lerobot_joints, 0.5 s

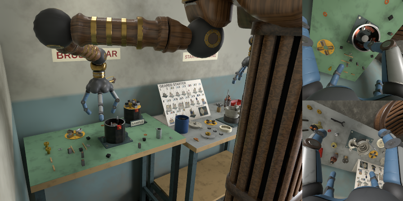R joints 107 67 -77 121 76 -112 -55, 390 -636 1061, 0 0 -100, 44 90 0, 195, tips 0 -110 179, 109 0 179, 0 109 179, -109 0 179. L joints 69 93 -106 114 87 -74 113, 589 394 976, 0 0 -100, -38 -93 0, 98, tips 0 60 179, 146 0 157, 0 -57 178, -146 0 158. Torso joints 384. Base. Camera -393 791 1373, 77 -56 -31, -58 -81 3
{"right_j1.pos": 106.8, "right_j2.pos": 67.4, "right_j3.pos": -76.9, "right_j4.pos": 120.5, "right_j5.pos": 75.8, "right_j6.pos": -111.9, "right_j7.pos": -55.3, "right_grip.pos": 100, "right_thumb_x.pos": 0.0, "right_thumb_y.pos": -109.6, "right_thumb_z.pos": 178.9, "right_index_x.pos": 109.4, "right_index_y.pos": 0.0, "right_index_z.pos": 179.0, "right_middle_x.pos": 0.0, "right_middle_y.pos": 109.4, "right_middle_z.pos": 179.0, "right_ring_x.pos": -109.4, "right_ring_y.pos": 0.0, "right_ring_z.pos": 179.0, "left_j1.pos": 69.1, "left_j2.pos": 93.2, "left_j3.pos": -106.0, "left_j4.pos": 113.8, "left_j5.pos": 86.6, "left_j6.pos": -74.0, "left_j7.pos": 112.6, "left_grip.pos": 50, "left_thumb_x.pos": 0.0, "left_thumb_y.pos": 59.8, "left_thumb_z.pos": 179.4, "left_index_x.pos": 146.2, "left_index_y.pos": -0.2, "left_index_z.pos": 157.3, "left_middle_x.pos": 0.1, "left_middle_y.pos": -57.5, "left_middle_z.pos": 178.5, "left_ring_x.pos": -145.9, "left_ring_y.pos": 0.1, "left_ring_z.pos": 157.7, "t1.pos": 384.4, "forward.pos": 0.0, "left.pos": 0.0, "turn_left.pos": 0.0}

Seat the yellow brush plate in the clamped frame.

{"right_j1.pos": 107.0, "right_j2.pos": 67.1, "right_j3.pos": -77.1, "right_j4.pos": 120.6, "right_j5.pos": 75.5, "right_j6.pos": -111.8, "right_j7.pos": -55.5, "right_grip.pos": 100, "right_thumb_x.pos": 0.0, "right_thumb_y.pos": -109.6, "right_thumb_z.pos": 178.9, "right_index_x.pos": 109.4, "right_index_y.pos": 0.0, "right_index_z.pos": 179.0, "right_middle_x.pos": 0.0, "right_middle_y.pos": 109.4, "right_middle_z.pos": 179.0, "right_ring_x.pos": -109.4, "right_ring_y.pos": 0.0, "right_ring_z.pos": 179.0, "left_j1.pos": 63.4, "left_j2.pos": 88.6, "left_j3.pos": -107.8, "left_j4.pos": 93.6, "left_j5.pos": 87.3, "left_j6.pos": -72.3, "left_j7.pos": 74.4, "left_grip.pos": 59, "left_thumb_x.pos": 0.0, "left_thumb_y.pos": 67.2, "left_thumb_z.pos": 178.6, "left_index_x.pos": 145.9, "left_index_y.pos": -0.2, "left_index_z.pos": 157.6, "left_middle_x.pos": 0.1, "left_middle_y.pos": -67.6, "left_middle_z.pos": 178.5, "left_ring_x.pos": -145.9, "left_ring_y.pos": 0.1, "left_ring_z.pos": 157.9, "t1.pos": 386.9, "forward.pos": 0.0, "left.pos": 0.0, "turn_left.pos": 0.0}
